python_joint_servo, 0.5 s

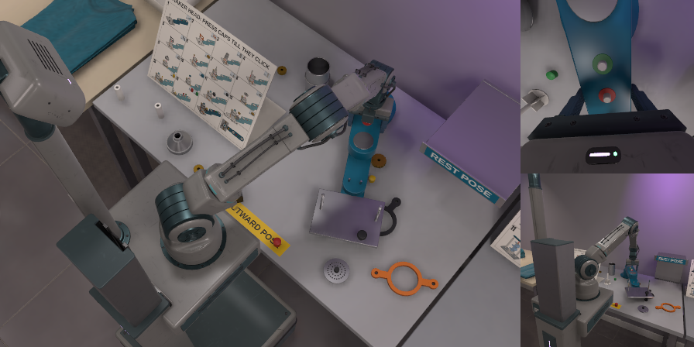R joints 28 52 29 86 -30 50 -16, 639 -99 100, 0 -1 -100, 45 -89 1, 81. Torso joints 563. Base. Camera -203 -522 1555, 32 33 -89, 68 -73 -3
arm.servo_j([0.486, 0.899, 0.500, 1.499, -0.522, 0.877, -0.277])
arm.gripper.move(0.081)
torso.move(0.563)
base.move(0.000, 0.000, 0.000)

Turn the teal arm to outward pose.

arm.servo_j([0.383, 0.838, 0.434, 1.590, -0.453, 0.819, 0.131])
arm.gripper.move(0.070)
